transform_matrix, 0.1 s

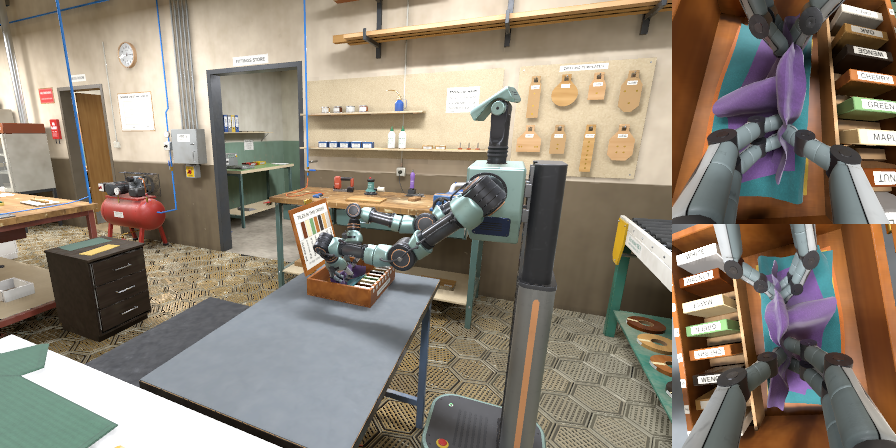R 602 -27 893, -11 36 -93, 98 -11 -16, 0, tips 0 -5 146, 12 8 148, -12 7 148. L 599 62 853, -12 -57 -81, -99 1 13, 0, tips 0 6 141, 12 -8 144, -12 -7 144. Base. Camera 14 1407 1458, 41 -88 -24, -91 -42 0
right matrix: 0.159 0.981 -0.107 0.602 0.928 -0.112 0.357 -0.027 0.338 -0.156 -0.928 0.893; gripper: 0.000; thumb: 0.000 -0.005 0.146; index: 0.012 0.008 0.148; middle: -0.012 0.007 0.148
left matrix: 0.069 -0.991 -0.115 0.599 -0.819 0.010 -0.574 0.062 0.570 0.134 -0.810 0.853; gripper: 0.000; thumb: 0.000 0.006 0.141; index: 0.012 -0.008 0.144; middle: -0.012 -0.007 0.144
base: 0.000 0.000 0.000

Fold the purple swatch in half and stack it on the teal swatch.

right thumb: 0.000 0.011 0.138; index: 0.012 -0.005 0.142; middle: -0.012 -0.006 0.142
left matrix: 0.062 -0.993 -0.105 0.597 -0.820 0.010 -0.573 0.062 0.570 0.121 -0.813 0.855; thumb: 0.000 0.002 0.140; index: 0.012 -0.005 0.143; middle: -0.012 -0.004 0.143
